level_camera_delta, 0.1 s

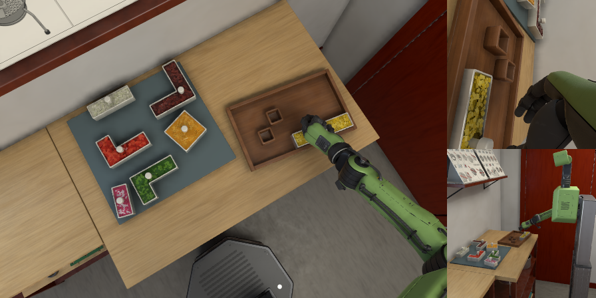R 295 970 256, 31 66 68, -92 3 39, 40, tips 15 19 124, 24 75 125, 6 75 125, -10 41 63. Base. Camera 1079, 0 98 18, 100 0 0

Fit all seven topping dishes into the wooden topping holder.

R477500497500512503500t500500500i500500499m500500499r500500502 B500500500
